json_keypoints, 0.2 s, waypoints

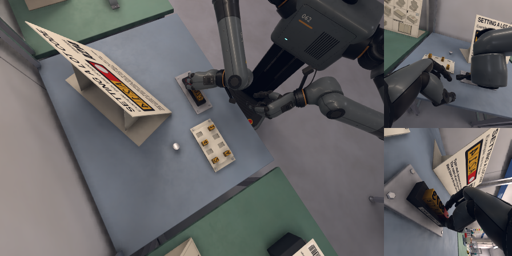R 513 -294 43, -22 -60 -77, 80 -56 21, 7, tips 17 31 123, 25 63 125, 6 45 64, -14 43 57. L 467 -44 121, -11 -72 -68, -99 1 15, 17, tips 16 -23 123, 26 -70 125, 6 -44 75, -13 -40 66. Base. Camera 878 -118 715, -29 -8 -95, -58 80 11
{"right": {"points": [539.5, -221.6, 135.5, 502.1, -286.3, 40.7, 524.0, -301.5, 46.3], "thumb": [16.6, 30.5, 123.0], "index": [25.0, 63.5, 124.8], "middle": [5.6, 45.1, 63.7], "ring": [-13.6, 43.0, 56.7]}, "left": {"points": [480.3, 43.0, 202.9, 449.2, -43.7, 123.9, 485.6, -44.1, 118.6], "thumb": [16.3, -23.4, 123.3], "index": [25.6, -69.7, 125.0], "middle": [5.6, -43.6, 74.5], "ring": [-13.1, -40.1, 66.4]}, "base": [0.0, 0.0, 0.000]}

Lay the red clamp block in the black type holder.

{"right": {"points": [539.2, -222.4, 134.5, 500.8, -286.5, 39.4, 524.8, -303.1, 45.6], "thumb": [16.5, 27.8, 123.0], "index": [25.0, 65.3, 124.9], "middle": [5.6, 45.1, 63.6], "ring": [-13.5, 43.1, 56.7]}, "left": {"points": [480.3, 42.8, 202.9, 449.1, -44.0, 123.9, 485.6, -44.3, 118.6], "thumb": [16.4, -23.3, 123.4], "index": [25.5, -69.7, 125.0], "middle": [5.6, -43.8, 74.2], "ring": [-13.2, -40.2, 66.1]}, "base": [0.1, 0.0, 0.000]}
